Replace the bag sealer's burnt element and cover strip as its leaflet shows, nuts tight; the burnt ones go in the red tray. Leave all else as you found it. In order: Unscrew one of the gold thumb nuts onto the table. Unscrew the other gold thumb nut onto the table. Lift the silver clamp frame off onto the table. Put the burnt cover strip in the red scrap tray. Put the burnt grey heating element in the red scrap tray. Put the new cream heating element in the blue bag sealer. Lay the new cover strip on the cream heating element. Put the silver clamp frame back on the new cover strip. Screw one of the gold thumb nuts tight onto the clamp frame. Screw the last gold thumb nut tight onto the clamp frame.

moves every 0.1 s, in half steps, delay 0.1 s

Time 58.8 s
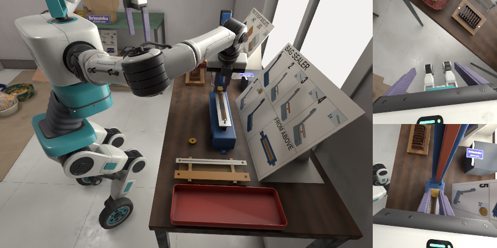C541 R540601422499592539600500502024e485544344 L450574496500600500567500425128e387518537

R498500500500398498500
R500500500500390498500
R500500498500386498500
R500500498500388498500
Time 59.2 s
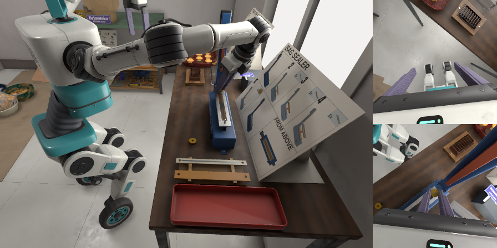C541 R539601422471592527568500573024e494536362 L450574496500600500567500425128e387518536

R500500500500420498500
R500500500500466498500
hold
hold
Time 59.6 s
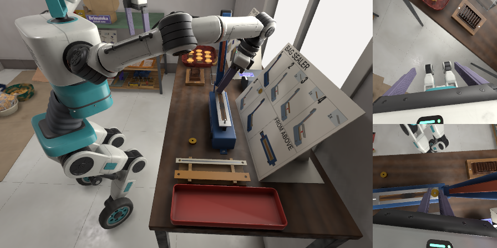C541 R539601422462592510527500596024e500535378 L450574496500600500566500425128e388518536

R502500502500502498510
R502500502500504498509
R502500502500510498500
R500500500500522500500
R502502502500558498500
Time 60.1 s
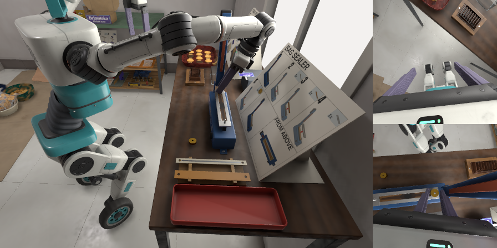C541 R539601422462592511530501595033e500535377 L450574496500600500566500425128e388518536

R506502502500596498500
R506500502502612498500
R502500500502612500500e452530394
R500500502502606500500
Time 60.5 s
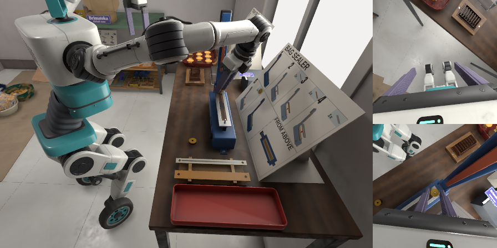C541 R540601422477592530579500561033e493536360 L450574496500600500567500425128e388518537

R502502502500600502500
R502500502500600502500e468542447
R502498502500600500500e469512463
R502498502500600500500e467460485
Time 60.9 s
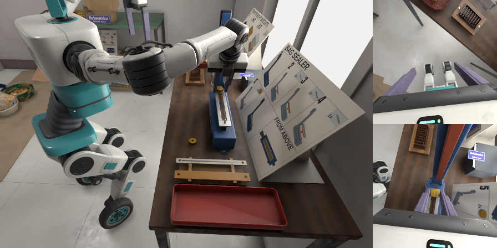C541 R540601423505592538599500488033e484545343 L450574496500600500567500425128e388518537

R502498498500600500500
R502500496500600500500
R502500496502600502500
R502500498502598500500
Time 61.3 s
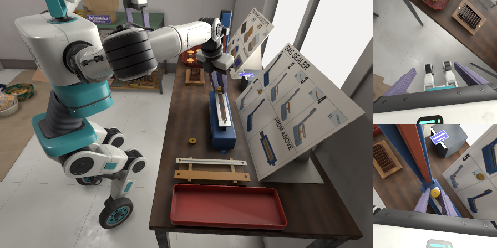C541 R541601422531592524564499423033e478531344 L450574496500600500567500425128e388518537

R500500500502568500500
R498500502502530500500
hold
hold
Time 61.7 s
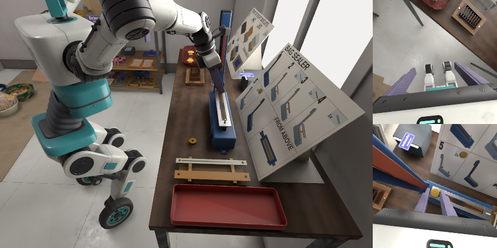C541 R540601422539592507519500402033e478518355 L449574496500600500567500425128e388518536

R502498500500498500483
R502498500500496500500
R500500500500492500500
R500500502500480500500
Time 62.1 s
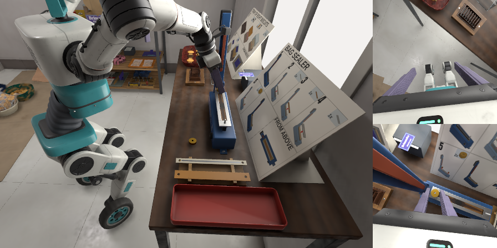C541 R541601422538592507520500402033e478518355 L450574496500600500566500425128e388518537

R500500502502448500500
R500500502502418502500
R498500502500404500500
R498500502500400500500
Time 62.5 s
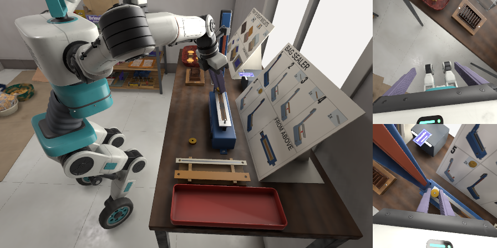C541 R541601422532592521554500416025e478529346 L450574496500600500567500425128e387518537

R498500504500400500500
R498500502500402498500
R498500500500402498500
R498500500500402498500
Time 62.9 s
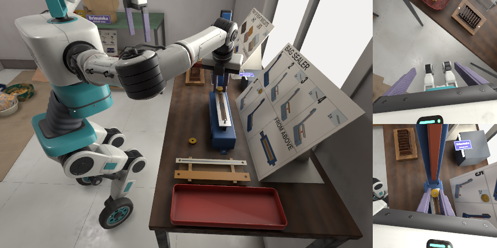C541 R540601423509592538597501476025e483544342 L450574496500600500567500425128e387518537

R498500498500400498500
R500500498500396498500
R500500498498390498500
R500500498498386496500
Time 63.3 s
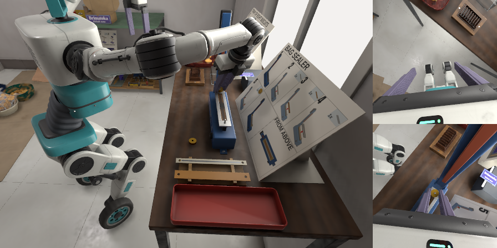C541 R540601423480592535587500550025e492538356 L450574496500600500567500425128e387518536

R500500498498388496500
R502500498500424498500
R502500500
R502500500500496498500
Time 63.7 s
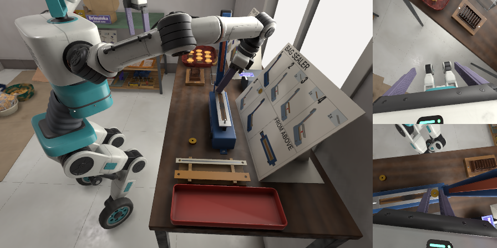C541 R539601422462592512530500596025e500535377 L450574496500600500566500425128e388518536

hold
R502500500500500498510
R502500500500500498508
R502500502500502498500
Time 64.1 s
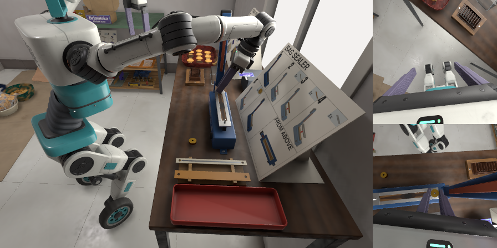C541 R539601422462592511527500596025e500535377 L450574496500600500566500425128e388518536

R502500502500508500500
R502502502500516500500
R504502502500550498500
R504502502500590498500
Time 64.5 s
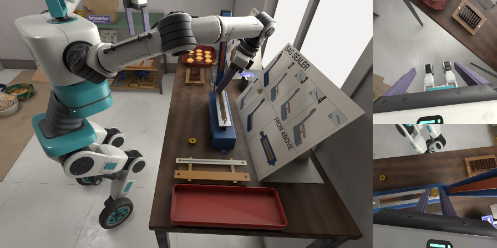C541 R539601422463592514537501593033e500535376 L450574496500600500567500425128e388518537

R504500502502610498500
R502500502500610500500e452528394
R500500502500606500500
R500500502500602500500
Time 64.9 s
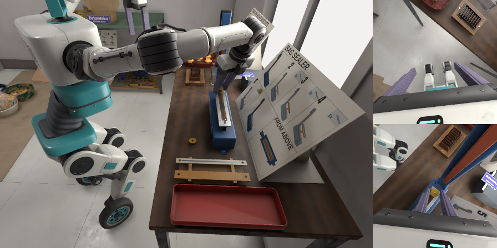C541 R540601422486592535592500538033e491537356 L450574496500600500566500425128e388518537

R500500502502600502500
R502498502502600502500e469524459
R504498502500600500500e469472481
R504498498500600500500
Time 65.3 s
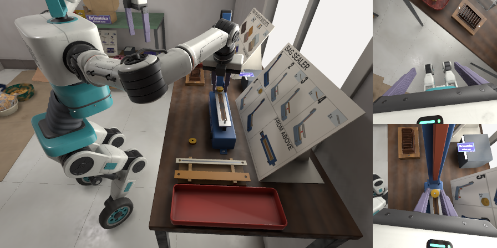C541 R540601423518592535590500455033e481543341 L450574496500600500567500425128e388518537

R502498496500600500500e477410523
R502500496500600502500
R500500498502600500500
R500500500502576500500
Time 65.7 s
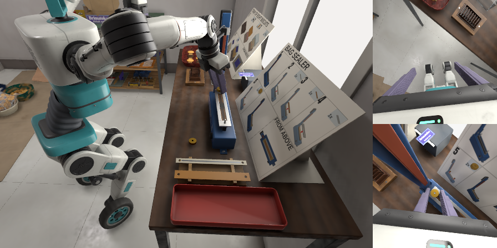C541 R541601422535592516543499410033e478528347 L450574496500600500567500425128e388518537

R500498502502536500500
R502500502502510500500
hold
hold
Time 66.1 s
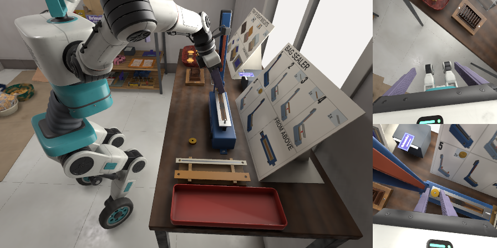C541 R541601422539592507519500402033e478519355 L450574496500600500566500425128e388518537

R502500500500498500483
hold
R500500502502492500500
R500500502502480500500
R500500502500448502500
